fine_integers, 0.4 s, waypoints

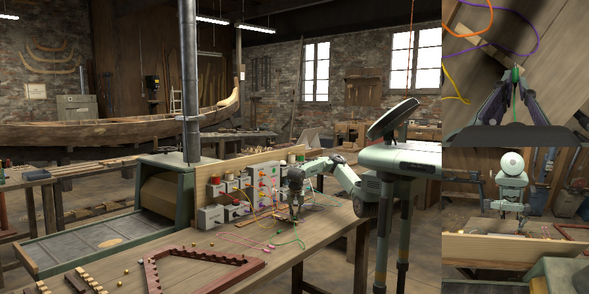R 550 121 54, 13 -18 -97, -83 -56 -1, 13. Base. Camera -389 1554 698, 71 -69 -16, -70 -72 -2
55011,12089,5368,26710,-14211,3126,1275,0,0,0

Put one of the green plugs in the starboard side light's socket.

50811,-3027,8645,26645,-14197,3104,778,20,-3,2
